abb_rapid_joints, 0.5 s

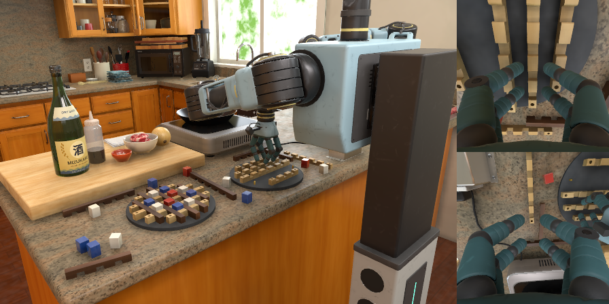R joints 130 70 -123 126 -74 83 141, 379 -247 194, -1 8 -100, -1 100 8, 18, tips 19 -18 131, 19 17 130, -19 17 130, -19 -17 130. L joints 74 4 -91 87 -106 87 86, 397 -71 46, 0 1 -100, 100 4 0, 23, tips 19 20 130, 19 -19 130, -19 -20 130, -19 20 131. Torso joints 792. Base. Camera -427 784 469, 73 -61 -32, -65 -76 -2
T_ROB_R: MoveAbsJ [129.8,69.8,-123.2,126.5,-74.0,83.1,141.3], vmax, fine, tool0;
T_ROB_R: g_MoveTo 18.0;
T_ROB_R: Set_thumb [18.6,-17.6,130.6];
T_ROB_R: Set_index [18.6,16.6,130.2];
T_ROB_R: Set_middle [-18.6,16.6,130.2];
T_ROB_R: Set_ring [-18.6,-16.6,130.2];
T_ROB_L: MoveAbsJ [74.2,4.2,-91.1,87.3,-105.7,87.4,85.7], vmax, fine, tool0;
T_ROB_L: g_MoveTo 23.4;
T_ROB_L: Set_thumb [18.6,20.5,130.0];
T_ROB_L: Set_index [18.6,-19.1,130.4];
T_ROB_L: Set_middle [-18.6,-19.8,130.2];
T_ROB_L: Set_ring [-18.6,20.1,130.6];
Set_torso [791.6];
Set_base [0.0,0.0,0.0];

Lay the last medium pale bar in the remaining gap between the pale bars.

T_ROB_R: MoveAbsJ [103.3,76.1,-123.4,130.5,-95.5,65.3,141.2], vmax, fine, tool0;
T_ROB_R: g_MoveTo 20.5;
T_ROB_R: Set_thumb [18.6,-18.5,130.9];
T_ROB_R: Set_index [18.6,18.3,130.7];
T_ROB_R: Set_middle [-18.6,18.3,130.7];
T_ROB_R: Set_ring [-18.6,-18.3,130.7];
T_ROB_L: MoveAbsJ [80.1,19.4,-88.4,98.3,-99.6,90.0,48.0], vmax, fine, tool0;
T_ROB_L: g_MoveTo 27.9;
T_ROB_L: Set_thumb [18.6,21.4,130.9];
T_ROB_L: Set_index [18.6,-22.0,131.3];
T_ROB_L: Set_middle [-18.6,-22.4,130.7];
T_ROB_L: Set_ring [-18.6,21.7,131.5];
Set_torso [792.5];
Set_base [0.1,0.2,0.0];
